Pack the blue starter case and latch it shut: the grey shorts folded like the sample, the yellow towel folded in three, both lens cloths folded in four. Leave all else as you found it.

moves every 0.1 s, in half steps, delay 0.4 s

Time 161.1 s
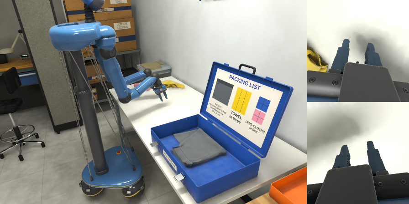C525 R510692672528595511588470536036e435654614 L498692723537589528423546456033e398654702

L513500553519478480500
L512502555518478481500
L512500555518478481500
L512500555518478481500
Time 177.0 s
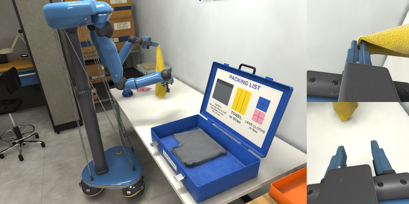C525 R518648648507560580597478508050e434622602 L505583718589531533471595489004e396621701

hold
hold
hold
hold
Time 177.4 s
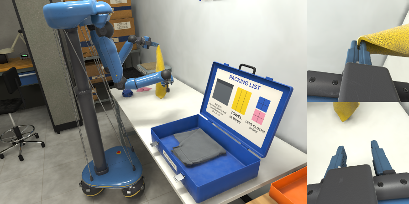C525 R518648648507560580597478508050e434622602 L505583718589531533471595489004e396621701

hold
hold
hold
hold
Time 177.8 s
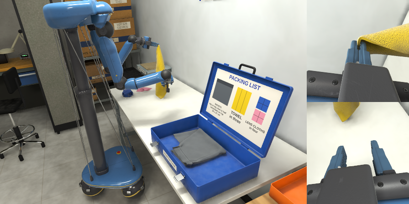C525 R518648648507560580597478508050e434622602 L505583718589531533471595489004e396621701

hold
hold
hold
hold
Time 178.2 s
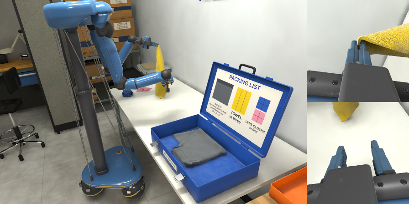C525 R518648648507560580597478508050e434622602 L505583718589531533471595489004e396621701

hold
L503502503
L507508509500502500500
L513516516499504502500
L519524523499504502500
L525530529499504502500
L528534533499506504500
L528534533500506504500
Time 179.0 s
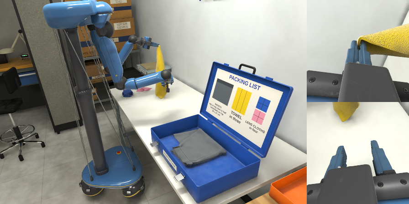C525 R518648648507560580597478508050e434622602 L506584720589532532470595489004e396621701

L528534533500504504500
L526536532499504504500
L526536532499506502500
L526536532501506503500
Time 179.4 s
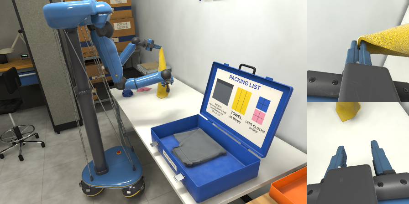C525 R518648648507560580597478508050e434622602 L513592727590534528467594490004e397621703

L526536532500506504500
L526536532499506504500
L524538531499506504500
L524538531500506504500
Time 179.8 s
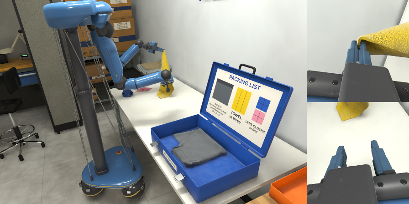C525 R518648648507560580597478508050e434622602 L519600735590537524465593491004e399620706

L524538531500506506500
L524538531499508508500
L523538529499510508500
L523540529499510508500
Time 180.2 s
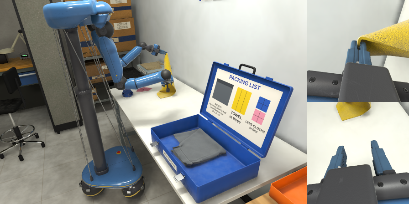C525 R518648648507560580597478508050e434622602 L525609742590540520461592492004e403619709

L522542531501510509500
L523542529501510509500
L521540528501510509500
L521540528501510509500
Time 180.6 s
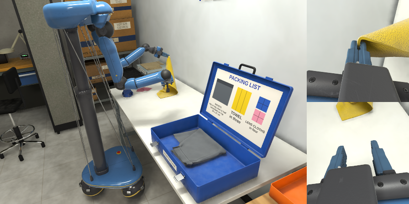C525 R518648648507560580597478508050e434622602 L530618749588545513455589493004e408617713

L521542528501510509500
L520542530498510510500
L520542530498510510500
L519544527501510509500
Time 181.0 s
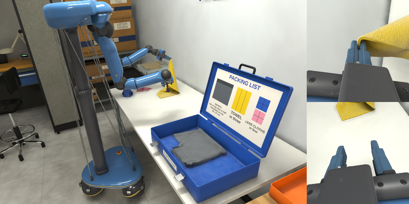C525 R518648648507560580597478508050e434622602 L535626754586550507450587497004e413615716

L517544526501510509500
L516538526501510509500
L514532523500508506500
L509522515500506504500
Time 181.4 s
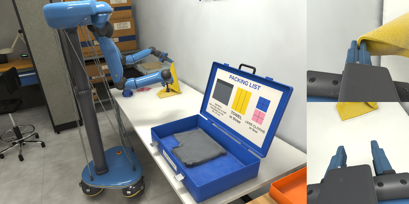C525 R518648648507560580597478508050e434622602 L540637762582557499443582501004e421609724

L505512509500504504500
hold
L500500500
hold
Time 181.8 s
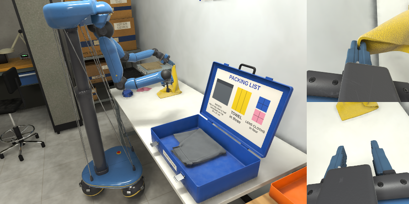C525 R518648648507560580597478508050e434622602 L543645766579560494440580505004e428604730

hold
hold
hold
R500506500 L498506499
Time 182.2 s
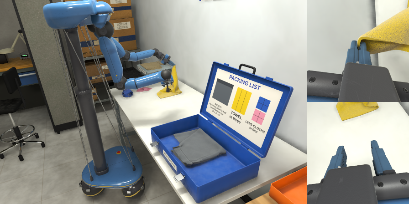C525 R518648648507560580597478508050e434622602 L544645767579561493439579505004e429602730

R500518500e500518500 L498518499e498518499
R500532500e500536500 L500532500e500536500
R500542500e498544499 L500544500e500544500
R500550500e497542501 L500550500e500540500
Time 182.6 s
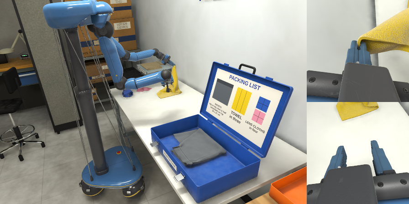C525 R518648648507560580597478508050e434622602 L544645767579561493439579505004e429602730

R500548500e498540499 L500546500e500540500
R500542500e498540499 L500542500e500540500
R500538500e500540500 L500538500e500540500
R498540499e498540499 L500540500e500540500
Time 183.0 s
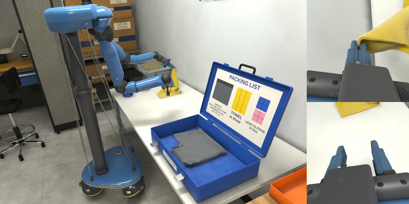C525 R518657648507560580597478508050e434630602 L543655767579561493439579505004e429611730

R498538499e498540499 L500538500e500540500
R500540500e498540499 L500538500e500540500
R500538500e500540500 L498538499e498542499
R500536500e500540500 L498536499e498542499
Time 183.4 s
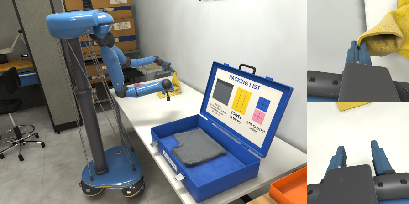C525 R518666648507560580597478508050e434637602 L543663767579561493439579505004e429618730

R500528500e500540500 L500528500e500540500
R500516500e500528500 L500516500e500528500
hold
hold
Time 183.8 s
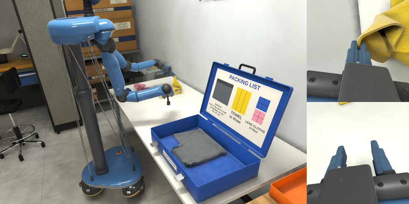C525 R518675648507560580597478508050e434646602 L543672767579561493439579505004e429627730

hold
hold
hold
hold
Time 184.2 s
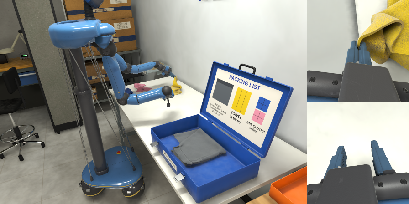C525 R518677648507560580597478508050e434652602 L544675767579561493439579505004e429633730

L501500496 B500501500
L502500494 B500503500
L503500493 B500505500
L502500490 B500506500
L503500486 B500507500
L507500483 B500509500
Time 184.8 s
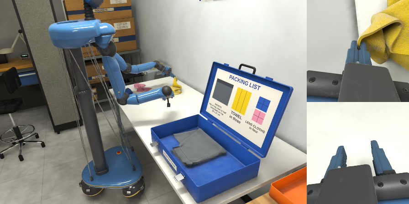C525 R518678648507560580597478508050e434652602 L544675767579561493439579505004e429633730

L507498481 B500510500
L508498480 B500511500
L509500478 B500512500
L509500478 B500513500
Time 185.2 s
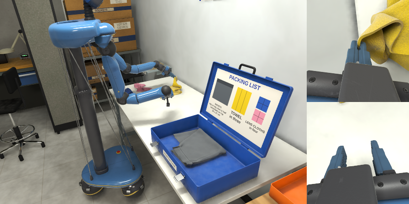C525 R517678651507560580597478508050e433652605 L543675767579561493439579505004e427633732

L510500476 B500514500
L509500471 B500515500
L509500471 B500515500
L511500472 B500515500
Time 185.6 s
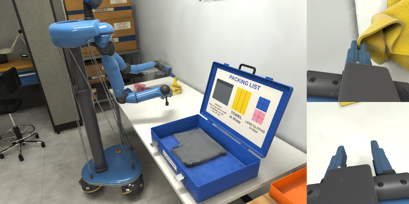C525 R515678655507560580597478508050e431652609 L544675766579561493439579505004e426633734

L512498470 B500516500
L512498470 B500517500
L512500470 B500517500
L512500470 B500516500
